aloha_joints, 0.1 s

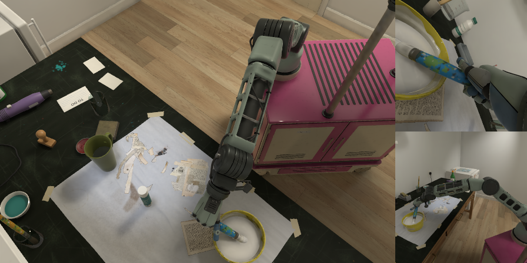R joints -59 50 11 57 -35 30 9, 693 747 94, 34 2 -94, 31 94 13, 0, tips 54 81 67, 18 31 52, 5 35 44, -10 35 39, -24 37 42. Camera 710 982 960, -2 -53 -85, -100 4 0
[-1.028, 0.868, 0.192, 1.002, -0.610, 0.517, 0.166, 0.00, 0.054, 0.081, 0.067, 0.018, 0.031, 0.052, 0.005, 0.035, 0.044, -0.010, 0.035, 0.039, -0.024, 0.037, 0.042]

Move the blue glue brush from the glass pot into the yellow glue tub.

[-1.041, 0.875, 0.175, 1.021, -0.617, 0.493, 0.189, 0.00, 0.054, 0.080, 0.067, 0.018, 0.032, 0.050, 0.005, 0.037, 0.044, -0.010, 0.036, 0.038, -0.024, 0.037, 0.041]
